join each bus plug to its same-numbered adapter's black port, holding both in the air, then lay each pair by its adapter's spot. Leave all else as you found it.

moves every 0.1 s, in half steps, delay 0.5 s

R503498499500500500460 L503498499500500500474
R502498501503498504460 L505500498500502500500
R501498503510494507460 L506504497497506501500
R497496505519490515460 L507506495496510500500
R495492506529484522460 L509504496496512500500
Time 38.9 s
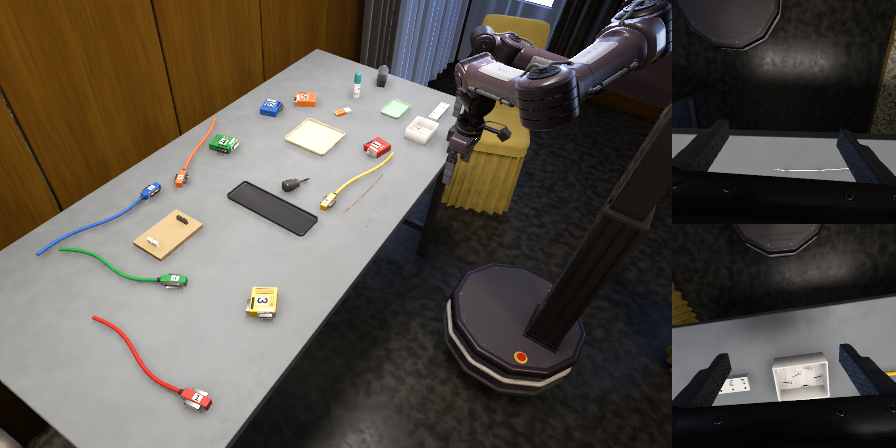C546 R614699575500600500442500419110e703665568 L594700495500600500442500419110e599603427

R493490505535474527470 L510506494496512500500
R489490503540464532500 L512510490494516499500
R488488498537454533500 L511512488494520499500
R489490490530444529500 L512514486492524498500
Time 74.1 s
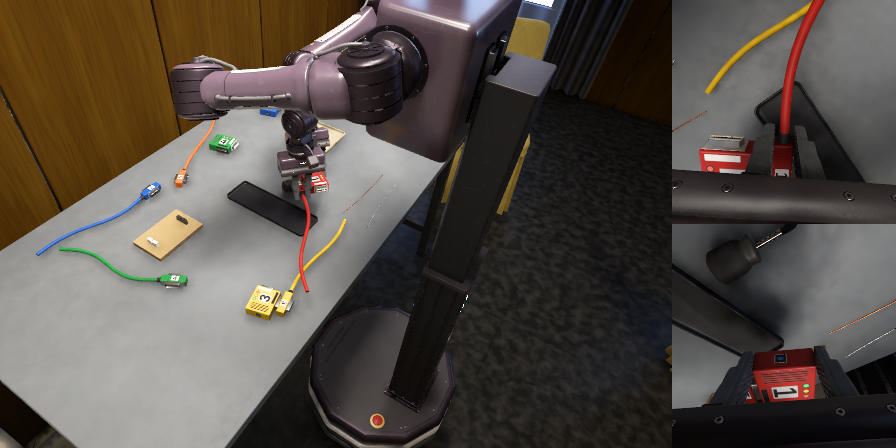C546 R496713497514589457595500531059e543621565 L491711475504599487404500471018e450610430

hold
hold
hold
L499498497
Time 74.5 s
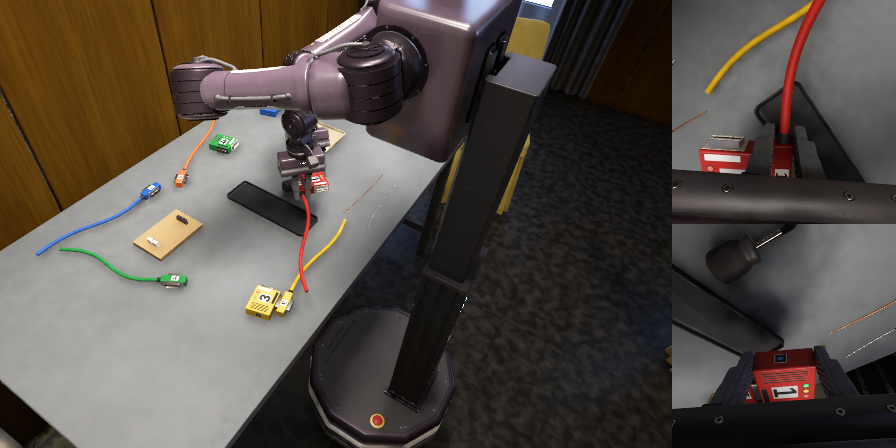C546 R496713497514589457595501531059e543621565 L491711475504599487404500471018e450610430

hold
L503498499
R499496497 L504492500
R499496497497500501500 L504484502500502500500e498482508
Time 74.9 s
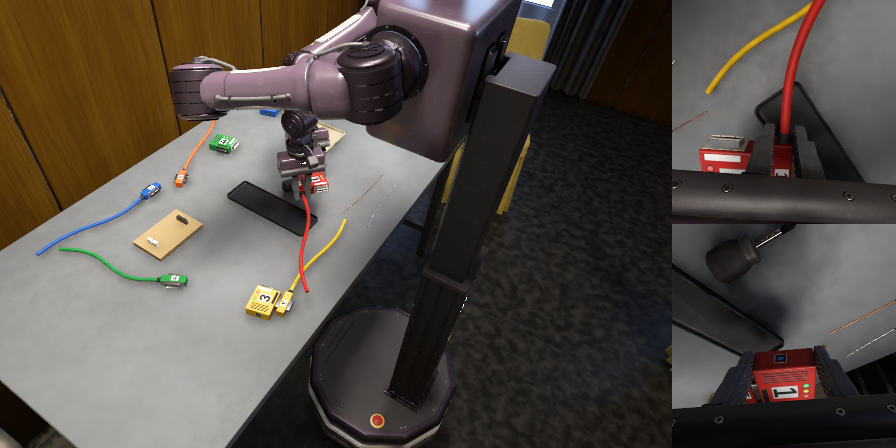C546 R496713497514589457595500531059e543621565 L491711475504599487405500470025e450611430

R499496497 L503474504e497466514
R505498503 L501468503e496462512
R511498513 L501466503e495470504
R524498528 L501468503e496476500
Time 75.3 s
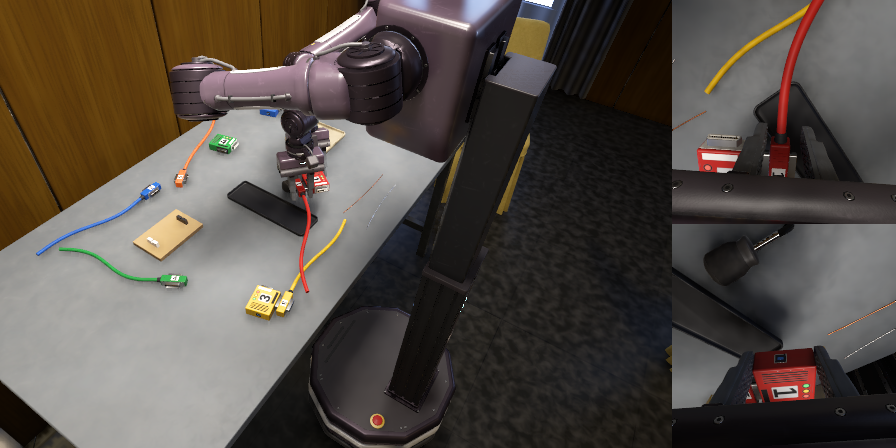C546 R496713497514589457595500531059e543621565 L491711475504599487405500470033e450610430

R535498545 L501476503e498478504
R546500563 L502484501e501482507
R557500577 Le499490502
R562500584
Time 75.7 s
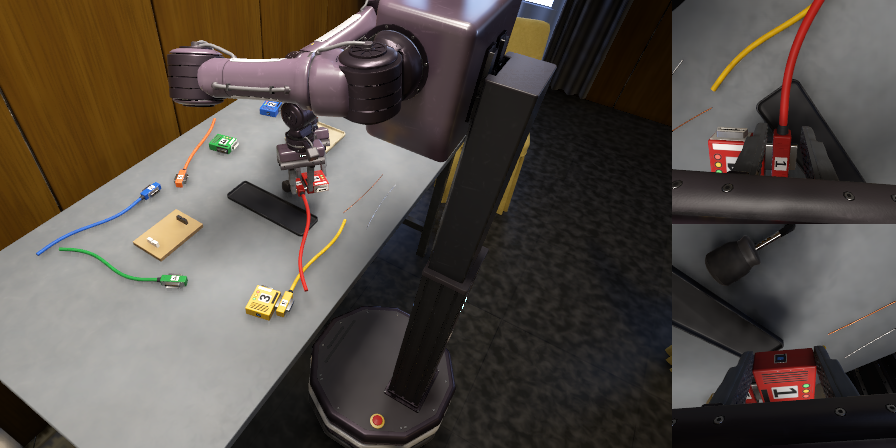C546 R497713498514589457595500531059e543621565 L491705476504599487404500471033e449605432

R564500585
R562500584
R561500582
R561500582
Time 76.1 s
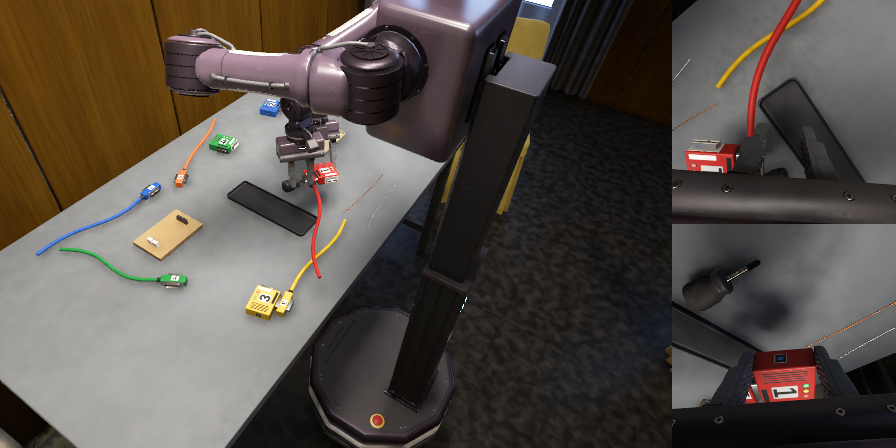C546 R505713509514589457595501531059e551619571 L491700476504599487404500471033e449600433

R562500584
R562500584e541474508
R562500584e540474505
R559502582
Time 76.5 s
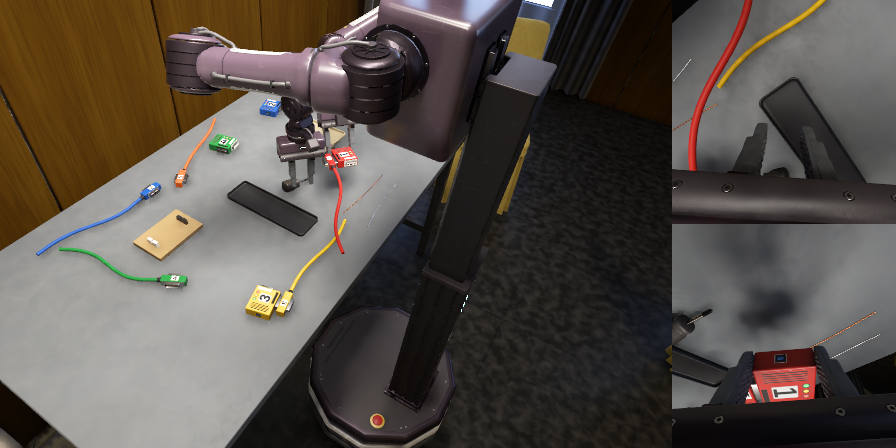C546 R518713529514589456595501531059e568614577 L491700476504599487404500471033e449599433

R559504578501500498500
R552510570503500499500
R541522555506500501500
R529536535508500502500
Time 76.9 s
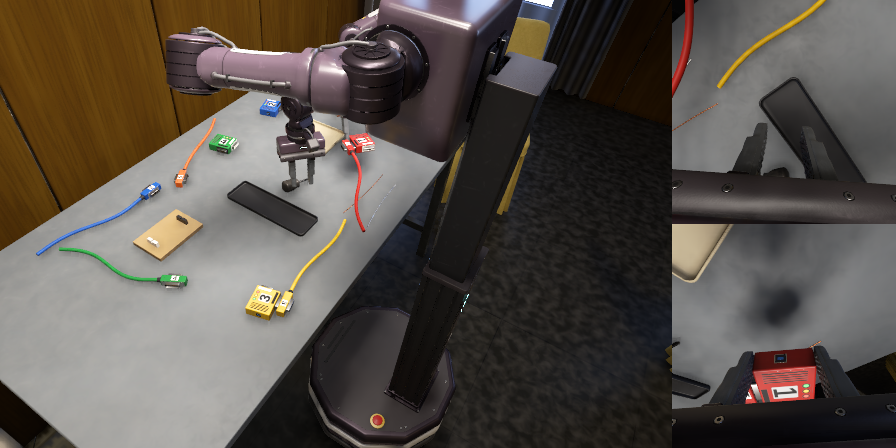C546 R532714548514589456595501531059e581608579 L491700476504599487404500471033e449599433

R516548517512500504500
R505552507512500504500
R502548501510500503500
R499538497507500504500
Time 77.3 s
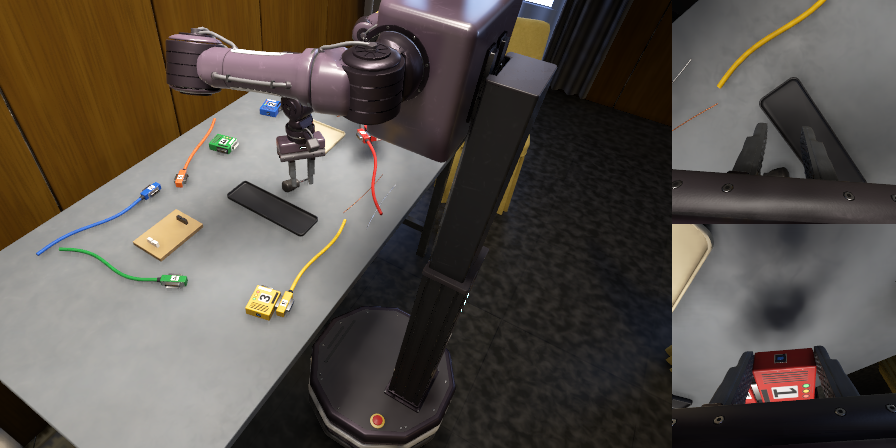C546 R543716565514590458595500531059e588605579 L491700476504599487404500471033e448600432

R500526496504500502500
R502516496
R502508496
R499504497502500501517
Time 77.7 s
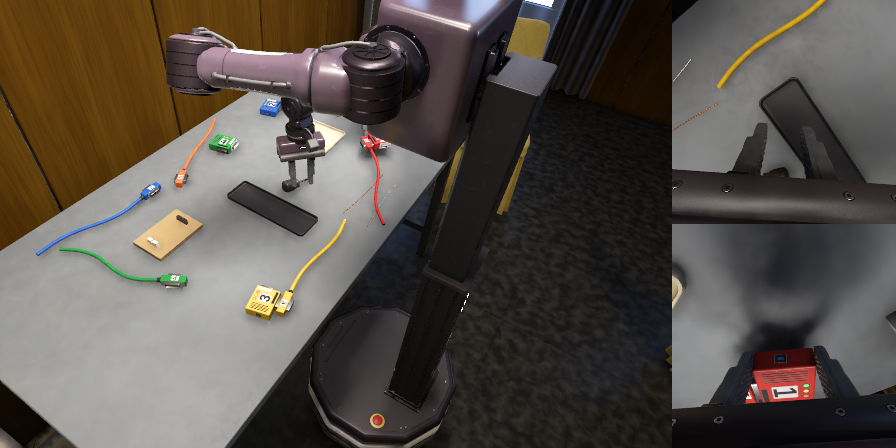C546 R547727569512593465595500531059e589608579 L491700476504599487404500471033e448600432

hold
hold
hold
hold
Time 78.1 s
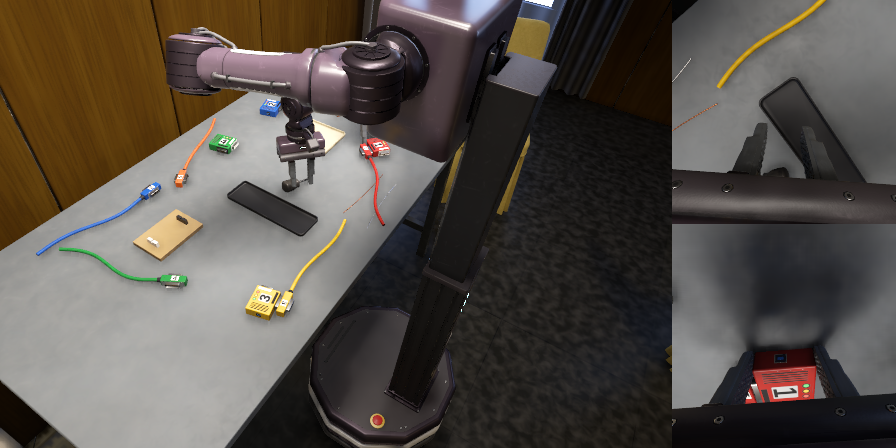C546 R547733569511594467595500531059e587611578 L491700476504599487404500471033e448600432

hold
R502498496
hold
hold
